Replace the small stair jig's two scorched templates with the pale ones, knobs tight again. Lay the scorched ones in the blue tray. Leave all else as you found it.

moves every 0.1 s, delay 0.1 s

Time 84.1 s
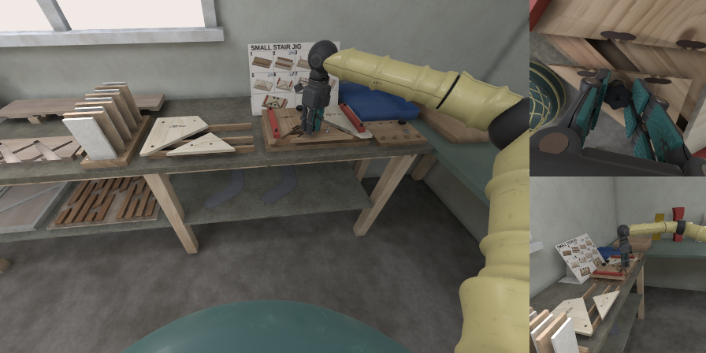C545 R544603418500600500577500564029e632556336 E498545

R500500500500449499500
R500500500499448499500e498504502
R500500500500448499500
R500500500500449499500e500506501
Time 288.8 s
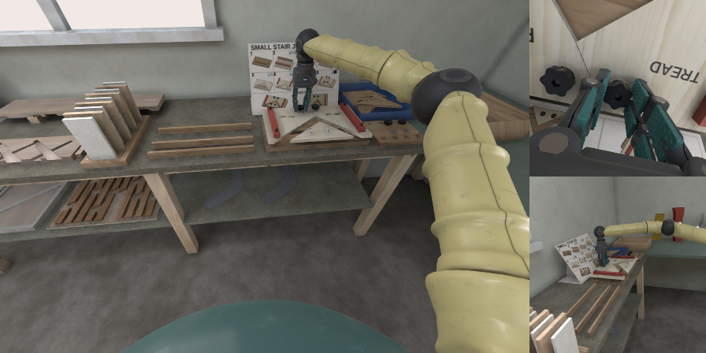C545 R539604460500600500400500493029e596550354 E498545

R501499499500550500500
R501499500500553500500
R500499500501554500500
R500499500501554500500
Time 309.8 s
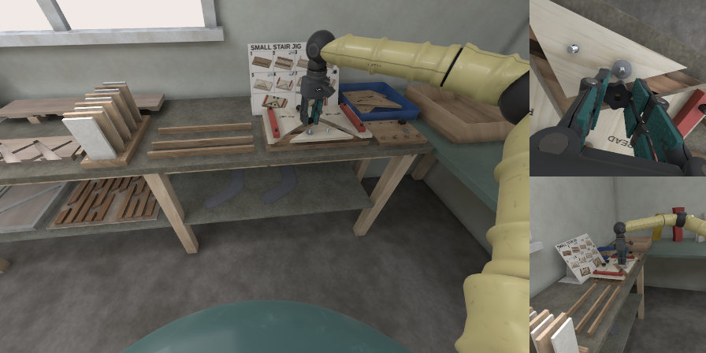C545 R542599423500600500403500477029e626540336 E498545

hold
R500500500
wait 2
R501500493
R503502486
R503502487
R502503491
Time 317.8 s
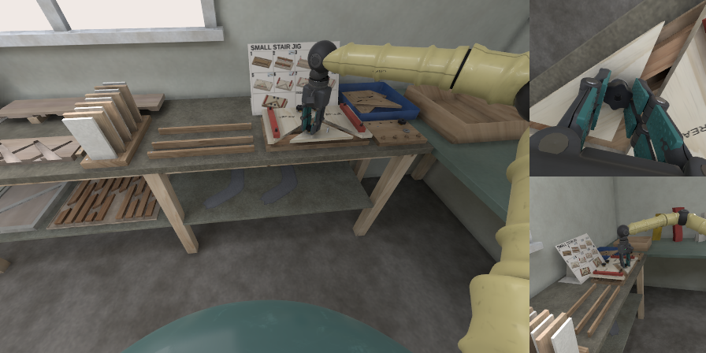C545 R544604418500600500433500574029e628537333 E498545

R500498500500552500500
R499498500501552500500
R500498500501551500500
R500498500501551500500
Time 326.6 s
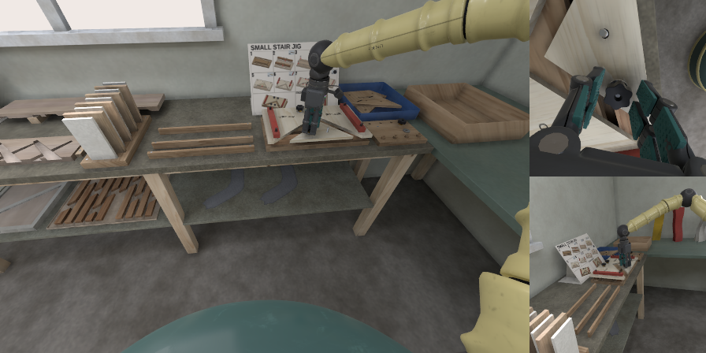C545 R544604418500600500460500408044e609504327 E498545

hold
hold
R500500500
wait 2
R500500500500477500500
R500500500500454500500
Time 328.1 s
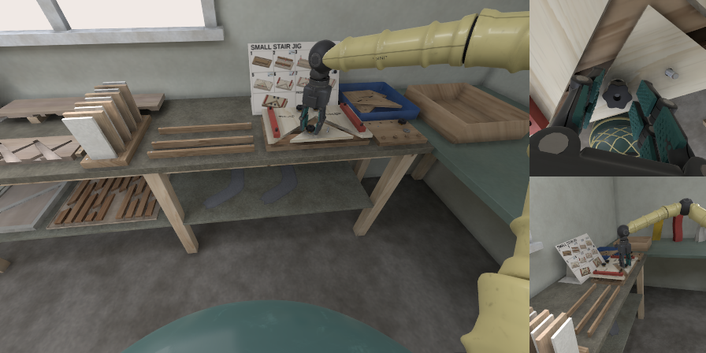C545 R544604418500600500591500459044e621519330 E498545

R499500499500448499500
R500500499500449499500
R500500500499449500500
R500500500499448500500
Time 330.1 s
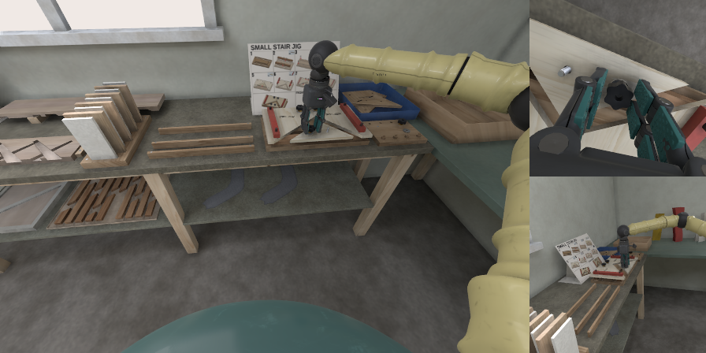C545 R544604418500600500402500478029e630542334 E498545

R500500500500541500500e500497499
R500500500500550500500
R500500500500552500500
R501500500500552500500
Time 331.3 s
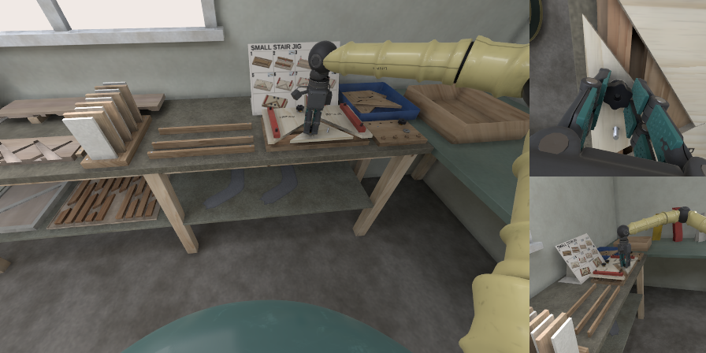C545 R544604418500600500525500597029e627532332 E498545

R501500500500552500500
R501500500500552500500
R501499500500551500500
R501499500500551500500
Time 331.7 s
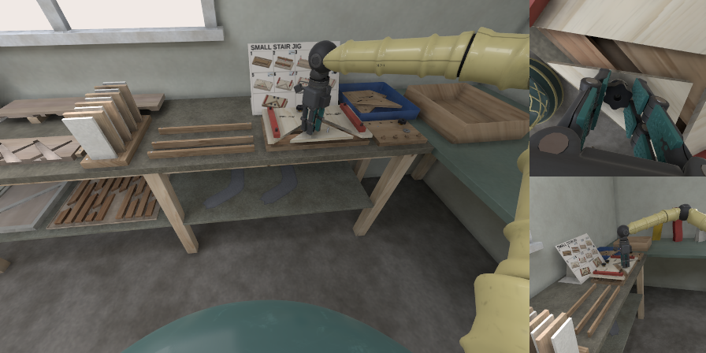C545 R544604418499600500586501552029e625527331 E498545

R501499500500552499500
R501499500501552499500
R500499500501553500500
R500499500500554500500
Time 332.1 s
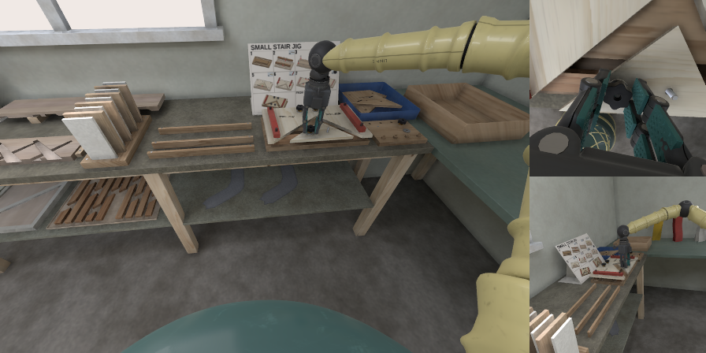C545 R544604418499600500597500477029e622521330 E498545

R500499500500554500500e491485497
R500499500500554500500
R500499500500554500500
R500499500500554500500
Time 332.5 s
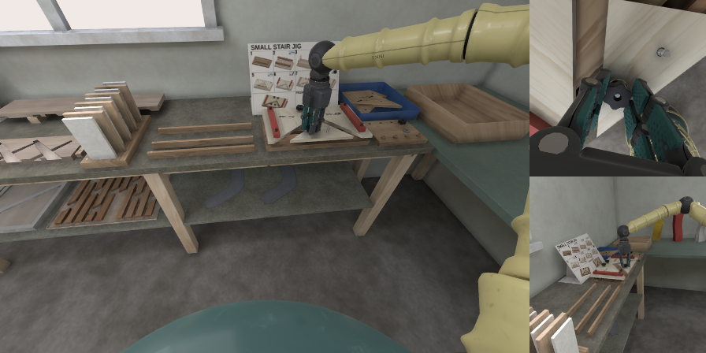C545 R544604418499600500550500414029e618515329 E498545

R500499500501554500500
R500499500501549500515
R500498500500530500514
R500498500500511499500
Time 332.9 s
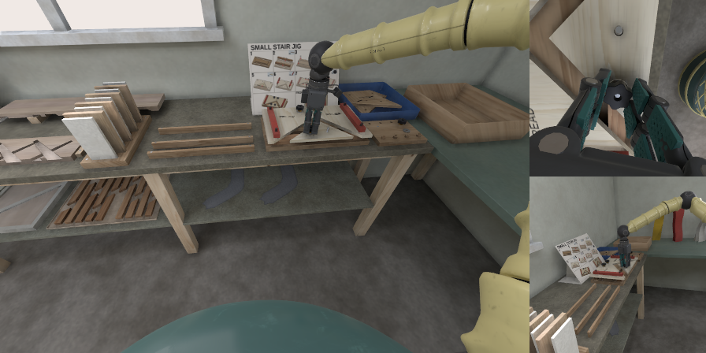C545 R544604418499600500474500403030e612507327 E498545

hold
R500500500
hold
R500500500
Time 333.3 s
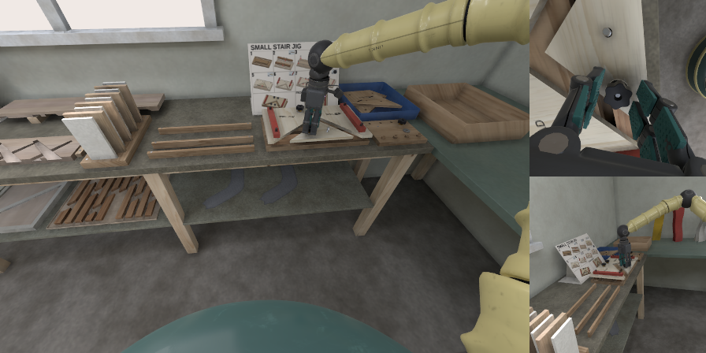C545 R544604418500600500465500406044e611505327 E498545

hold
hold
R500500500500477500500
R500500500500454500500
R500501500500446500500
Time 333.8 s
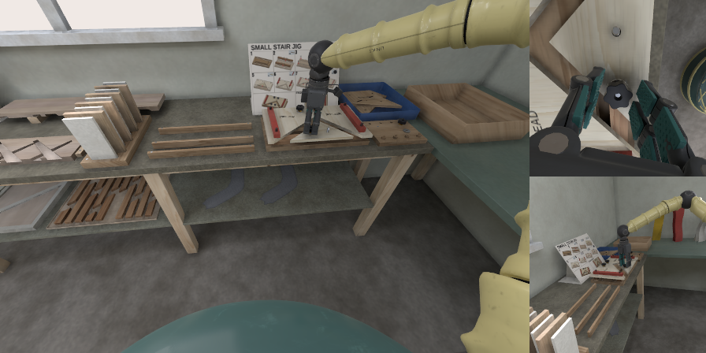C545 R544604418500600500488500401044e612506328 E498545

R499500499499446500500
R499499499499446500500
R499500500500446500500
R500501500500447500500e513520504
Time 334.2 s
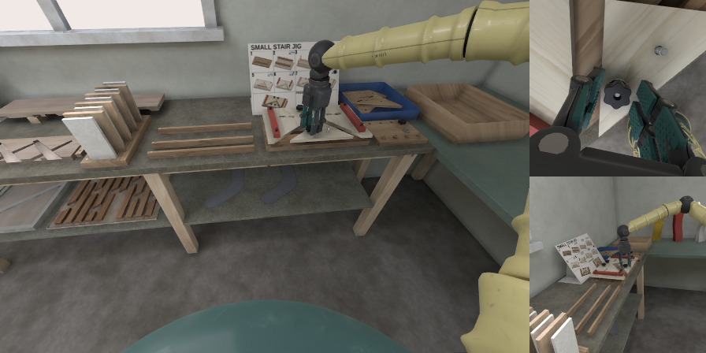C545 R544604418500600500564500423044e618514329 E498545

R500500500500448500500
R500500500500448500500
R499500500500448500500
R499501500500448500500
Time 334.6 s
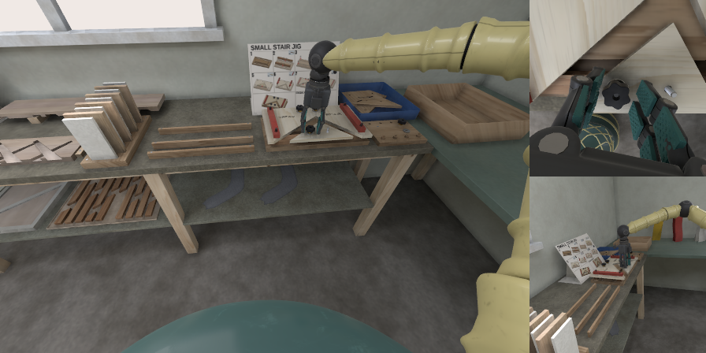C545 R544604418500600500600500492044e623522330 E498545

R500500500500448500500
R500500499500448499500
R499499499500448500500
R499500500500448500500
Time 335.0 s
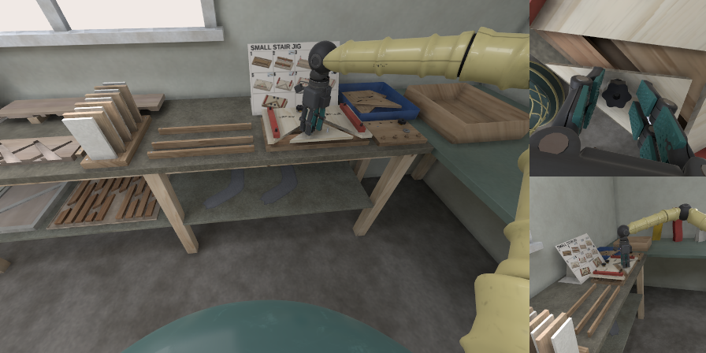C545 R544604418500600500576500565044e625528331 E498545

R500500500500448500500
R500500500500448499500e504514503
R500501500500448499500
R499500500499449500500
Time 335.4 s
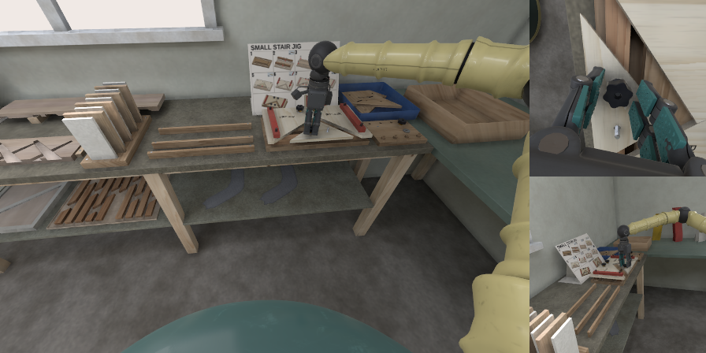C545 R544604418500600500508500600044e628533332 E498545

R499500499499449500500
R499500499500448500500
R499500500500448500500
R500500500500448499500
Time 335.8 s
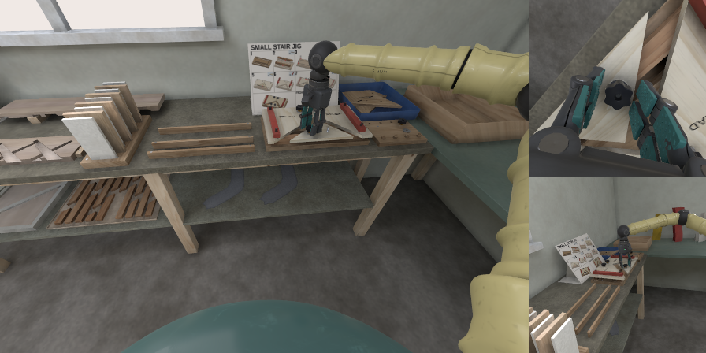C545 R544604418500600500436500577044e629537333 E498545

R500499500500448499500
R500499500500448500500e503511502
R500500500500448500500
R500501500500452500476
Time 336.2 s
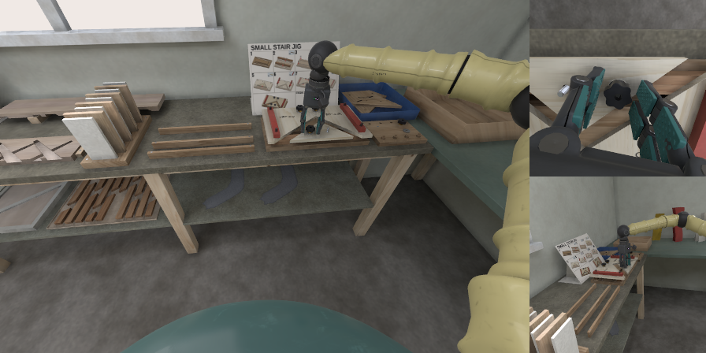C545 R544604418500600500400500509044e630541334 E498545

R499500499500470500500
R499500499500492500500
R500500500500519500500
R500500500500541499500
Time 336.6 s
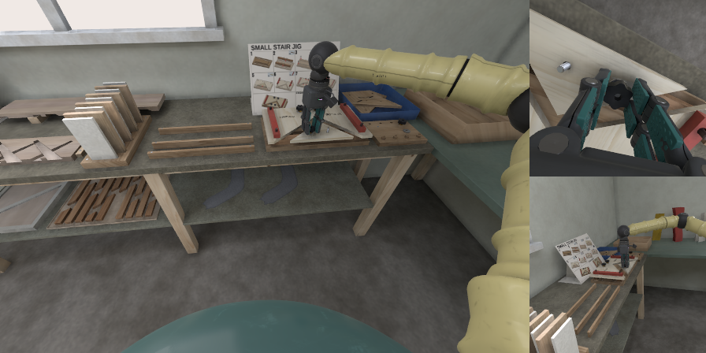C545 R544604418499600500403499477029e631543334 E498545

R500500500500551500500
R500500500500552500500
R500500500500552500500e498494499
R500500500500552500500
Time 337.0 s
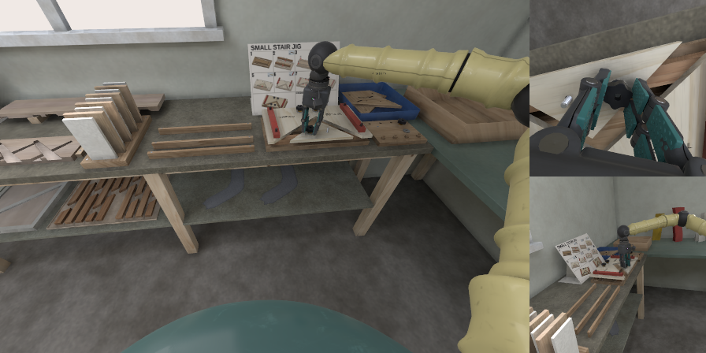C545 R544604418500600500413500549029e629540334 E498545

R500500500500552500500
R500500500500552500500
R500500500500552500500
R500500500500551500500
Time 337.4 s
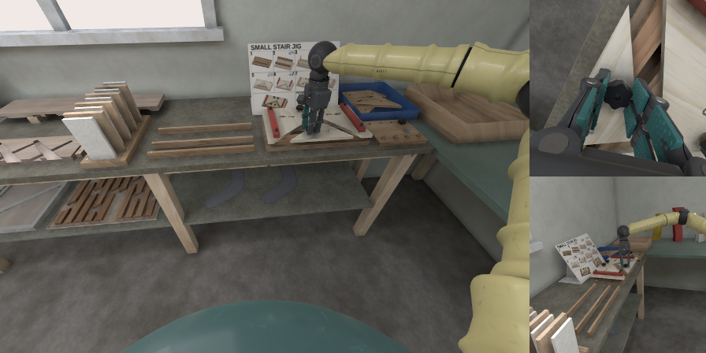C545 R544604418500600500473500596029e628536333 E498545

R500499500501551500500
R500499500501552500500
R500499500501552500500
R500499500501552500500e498492498
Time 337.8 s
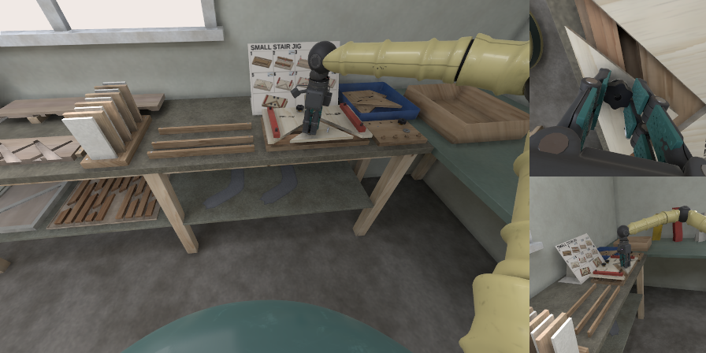C545 R544604418500600500548500588029e627531332 E498545

R500499500501552500500
R500499500501551500500
R500499501501551500500
R500499501501552500500
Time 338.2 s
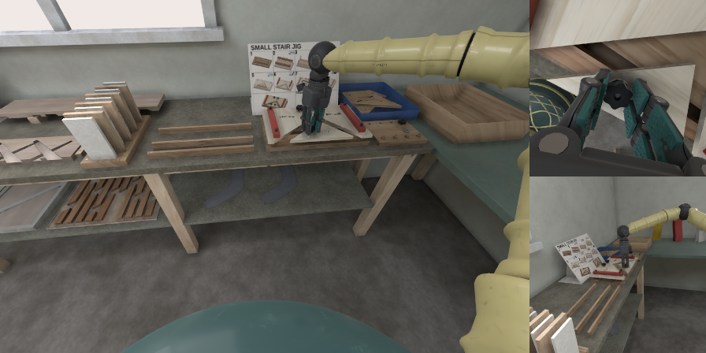C545 R544604418500600499596500529029e625527331 E498545

R500499501501552500500
R500499500501552500500
R500499500501552499500
R501499500501551499500
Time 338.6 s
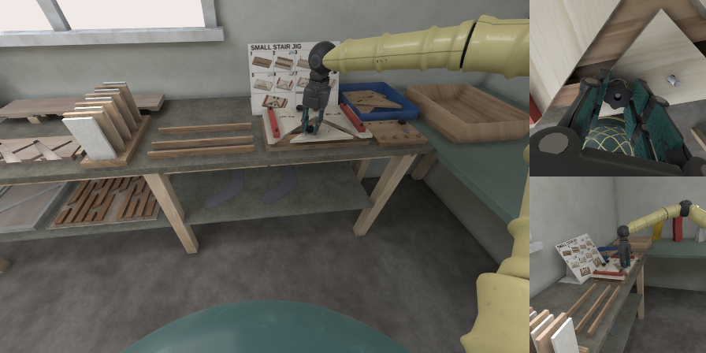C545 R544605418499600499588500453029e622521330 E498545

R501499501501545499500
R501499500501539499500
R501499500501530499500
R501499500501522499500
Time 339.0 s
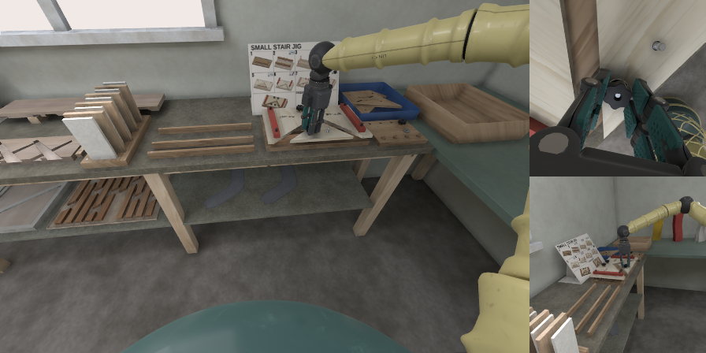C545 R544605418499600500543500410029e619515329 E498545

R501499500500512499500
hold
hold
R500500500500500500500
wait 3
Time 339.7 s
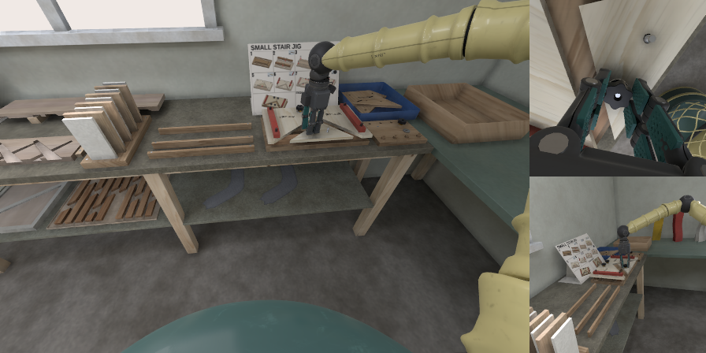C545 R544605418499600499530500405029e617513329 E498545

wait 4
R500500500500500500514
hold
hold
hold
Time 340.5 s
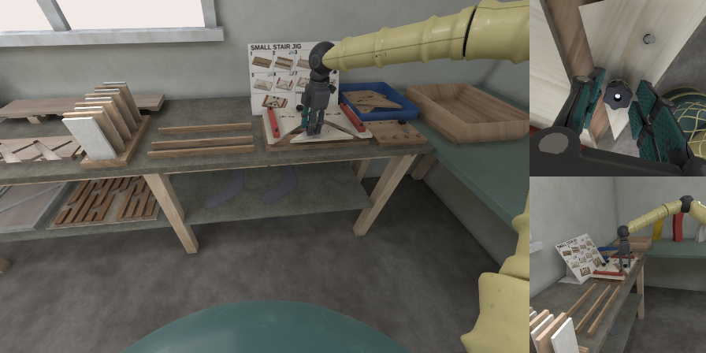C545 R544605418499600499530500405044e617514329 E498545

hold
R499493500500499499500
R500484500501497499500
R502479500501493499500
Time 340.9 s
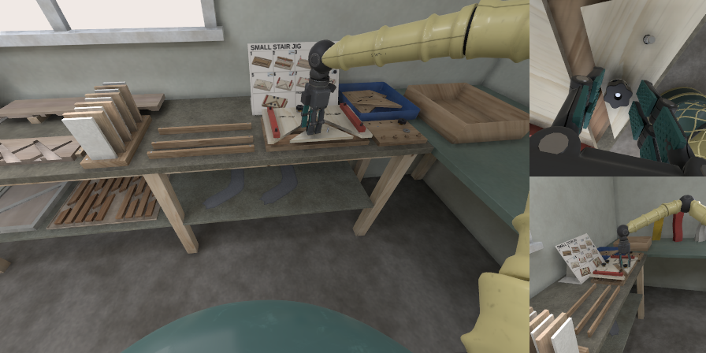C545 R544603418500600500531500405044e617513329 E498545

R506479500500490500500
R517485503500488500500
R531491505500488500503
R542496507500488500500
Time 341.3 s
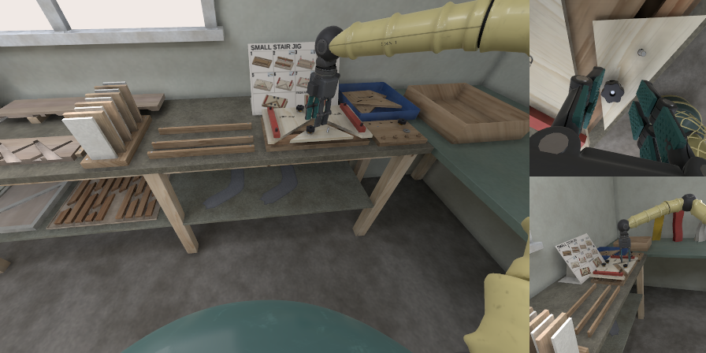C545 R549595419500600500546500411044e620512326 E498545

R548499508499487500496
R550501509499487499500
R551501508500488499494
R552500508500488499500
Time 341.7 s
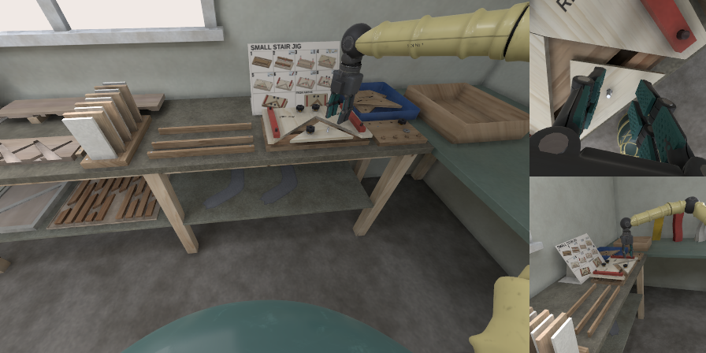C545 R570595422500600500562500421040e630516321 E498545

R551499508500487500500
R551500509500487500500
R551500509500488499500
R551499508500488499500
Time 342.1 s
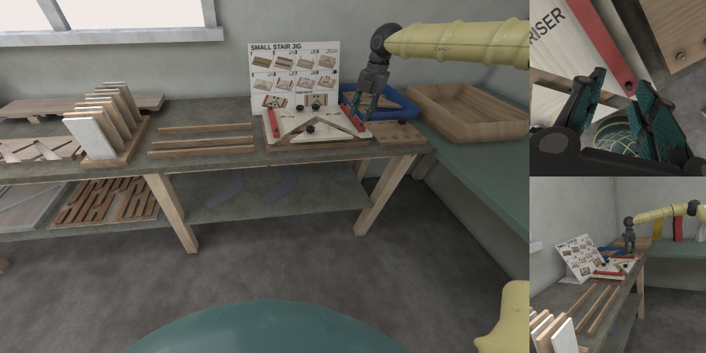C545 R593595426499600500576500435040e639522317 E498545

R550499508500488499497
R551500508501488499500
R551500508500487499500
R551499508500487499500
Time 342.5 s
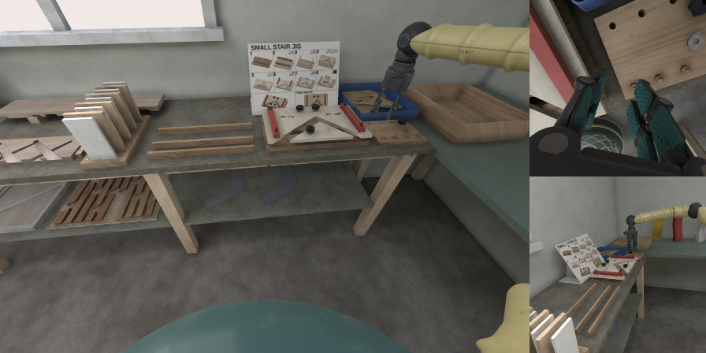C545 R615595429500600500586500450037e645527313 E498545

R550499509500488499500
R549501508500488499500
R547503508500488500503
R538508506500488500500
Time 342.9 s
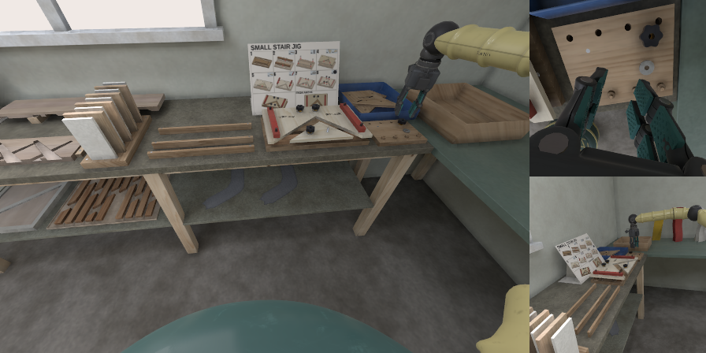C545 R637595433499600500594500467037e647532313 E498545

R526515504500487499496
R514521503501487499500
R506524501501488499500
R503522500500489499500
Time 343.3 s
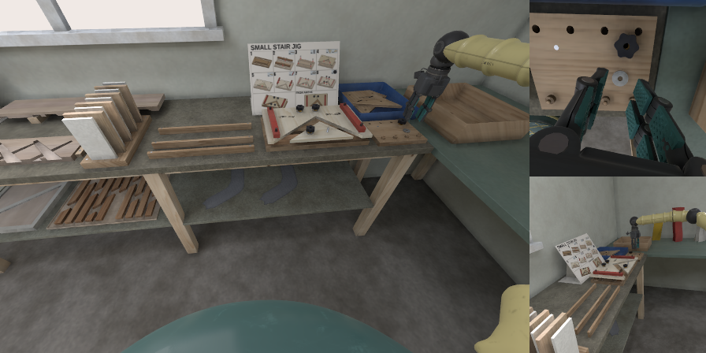C545 R647603435499600500599501486035e648537315 E498545

R500516500500492499500
R499509500500495500500
R499502499
hold
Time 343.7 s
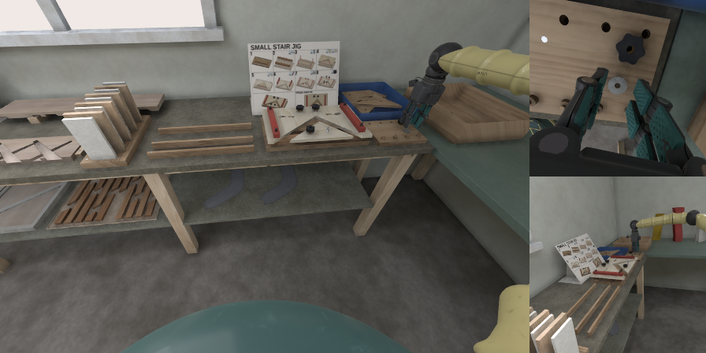C545 R648609435500600500600500497035e649541315 E498545

hold
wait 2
R499507500
R498514499
R499515499
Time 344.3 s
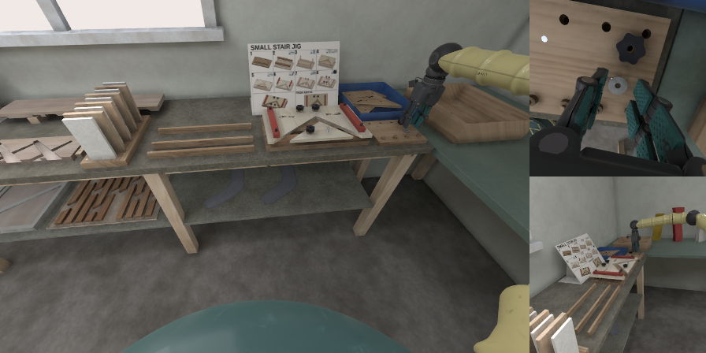C545 R648610435500600500600500496035e649541315 E498545

R500511499501500500492
R499506500
R499503500
R499501500
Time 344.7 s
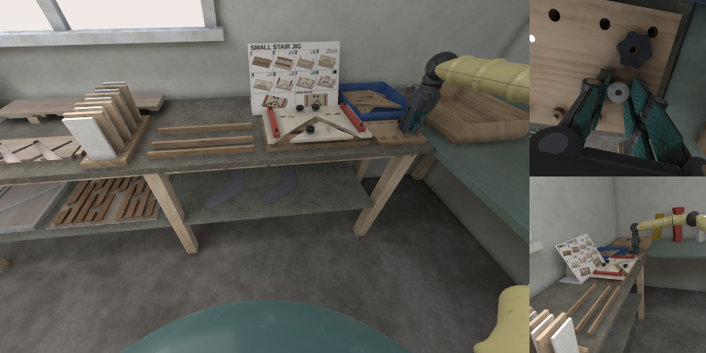C545 R648616435500600500600500496027e650543315 E498545

hold
R500500500500500499493
hold
R499500500500500500500
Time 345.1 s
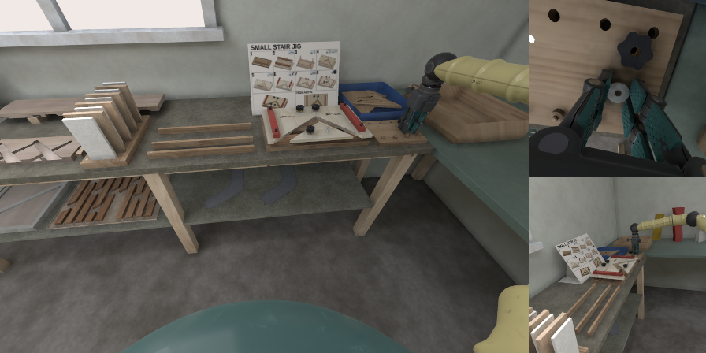C545 R648616435500600500600500496023e650543315 E498545

hold
R499500499500500500496
hold
hold
R500500500
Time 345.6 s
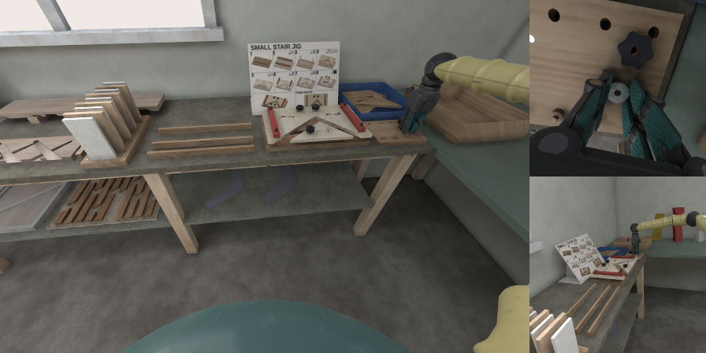C545 R648616435500600500600500496023e650543315 E498545

hold
R500495500500498500500
R499486500500495500500
R498477500500492500500
R497473499500488500500
R496474499500485500500
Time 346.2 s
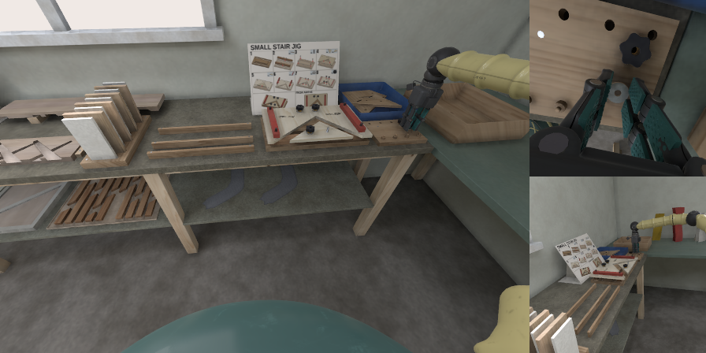C545 R648611435500600500600500503023e650541315 E498545

R494476499500485500500
R490479498499485499500
R486481497499485499500
R478483496500485500500
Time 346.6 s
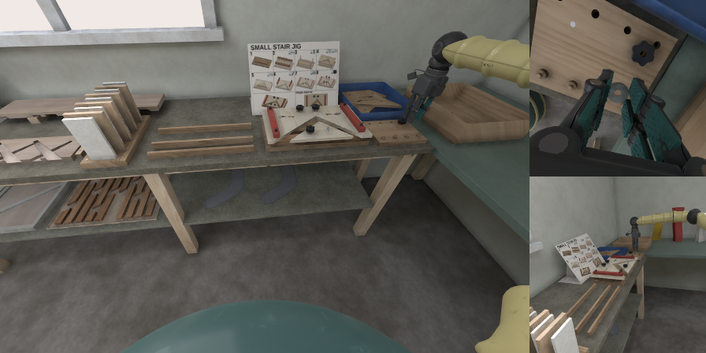C545 R645601434500600500597500526023e649538314 E498545

R467486493500485501500
R457491491500485500500
R450496489500485500500e501497498
R446498488499485501500
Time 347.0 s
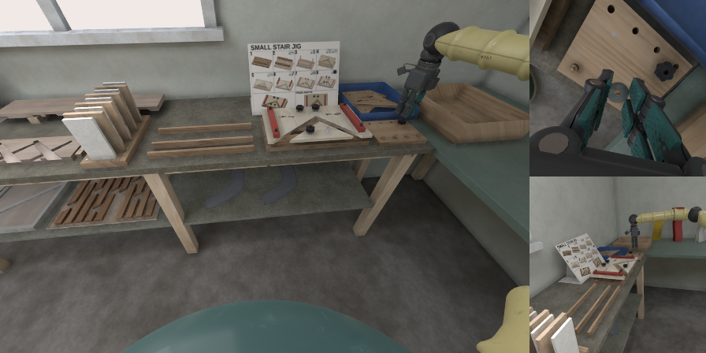C545 R632595431500600501588499547023e649534312 E498545

R446500488499485501500
R445500489499485500500
R444499488500485500500
R444499489500485501500
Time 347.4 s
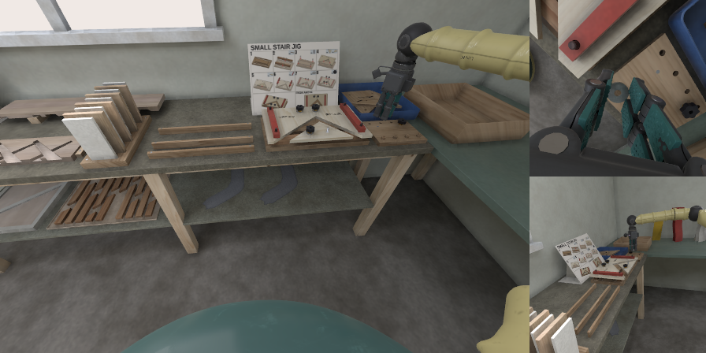C545 R609595426501600500575499566023e648532313 E498545

R445499489500485501500
R446500489499484501500
R447500489499484501500
R453503490500485501500
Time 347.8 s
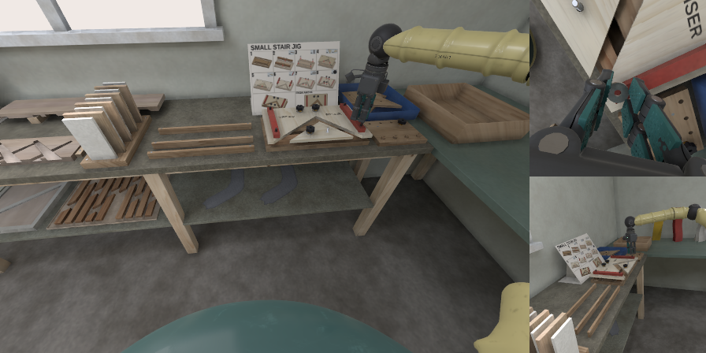C545 R585595422501600500558499582023e643529316 E498545

R462508492500485500500
R473510494500487500500
R483509496500490501500
R490506497500494501500
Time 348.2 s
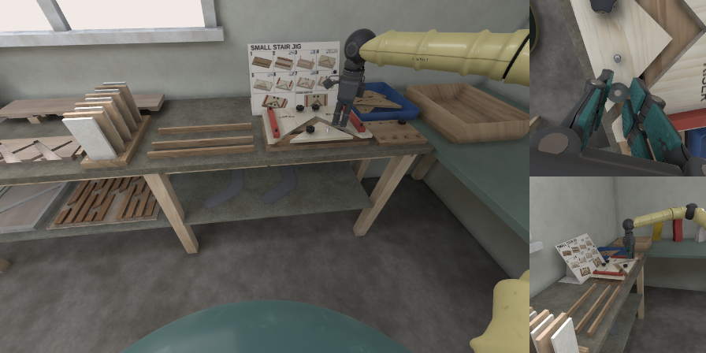C545 R569598418501600500539499592023e638528321 E498545

hold
R499500500500499500500
hold
hold
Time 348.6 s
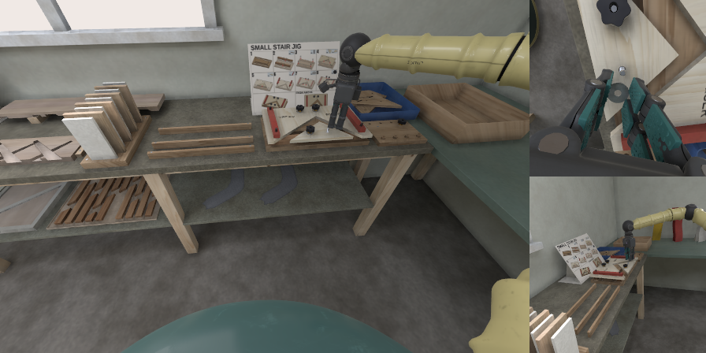C545 R566599418500600500533500594023e638529322 E498545

R493501502
R487503504
R486504505
R490504503
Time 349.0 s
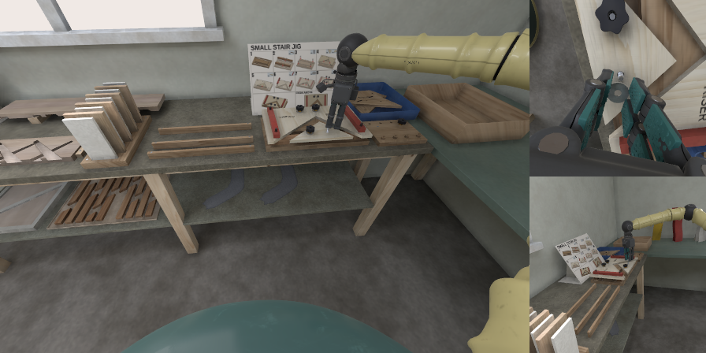C545 R564600419500600500533500594023e636529323 E498545

R494504501
R497505500
R499507500
R500508500
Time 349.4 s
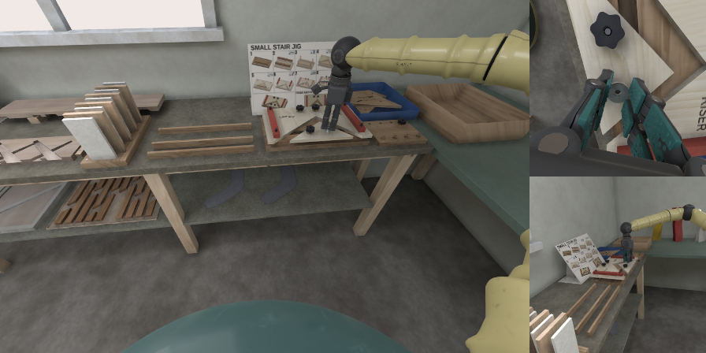C545 R561602420500600500533500594023e634529325 E498545

R500510499
R500509499500500500515
R500505500500500500511
hold
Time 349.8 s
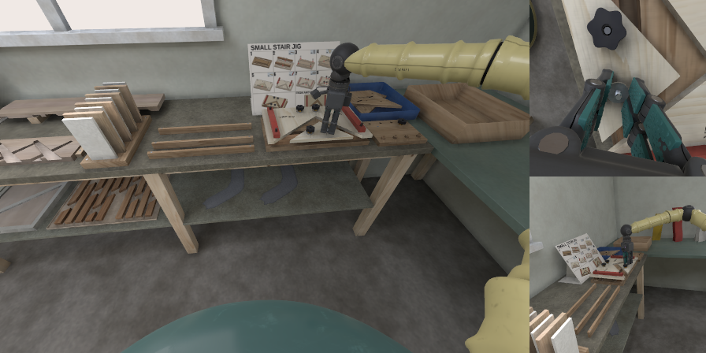C545 R561606419500600500533500594023e634531326 E498545

hold
hold
hold
R499491500500497500500
R500482500500493500500
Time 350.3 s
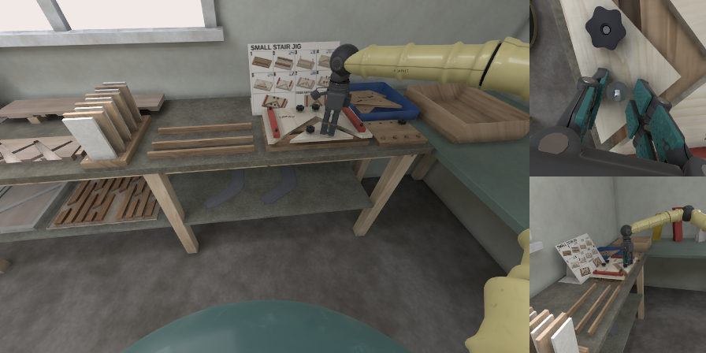C545 R561607420500600500533500594034e634531326 E498545

R502477500500489500500
R506479501500487500500
R513483505500485500500
R522487508500485500505
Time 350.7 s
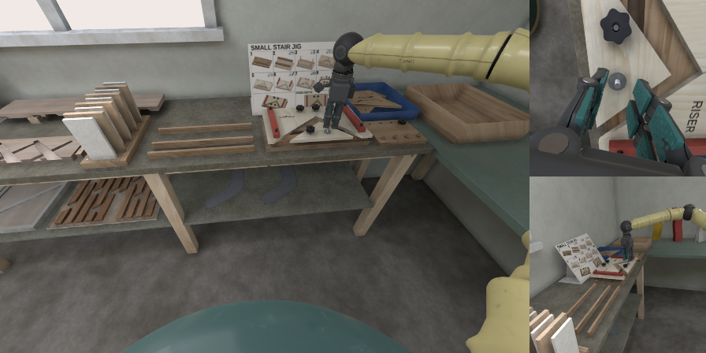C545 R562598420500600500519500598034e635529324 E498545

R535493511500485500500e511510495
R545498514500485499500
R550501516500485499500
R549500517500485500500
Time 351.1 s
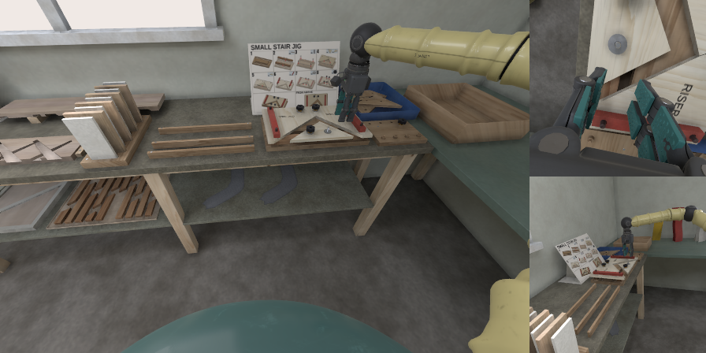C545 R576594425500600500496500600039e639532322 E498545

R549500516500485499500
R549500516500485499500
R549500516500485499500
R549499516500485499504
